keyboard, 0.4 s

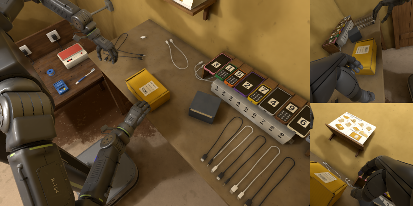R -115 667 402, 30 68 67, 45 -72 53, 33, tips 13 17 105, 17 63 106, 3 63 106, -11 62 102, -23 64 92. L -292 638 673, -12 98 -17, -95 -7 31, 57, tips 13 -5 105, 18 -75 105, 4 -75 106, -10 -75 102, -23 -76 91. Base. Camera 1668, -7 84 54, 100 9 0

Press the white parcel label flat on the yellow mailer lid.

R> d5 r12 s26 z26 thumb 0 -6 0 index 0 7 0 middle 0 7 1 ring 0 10 0 little -1 9 -1 L> a31 r13 w4 z3
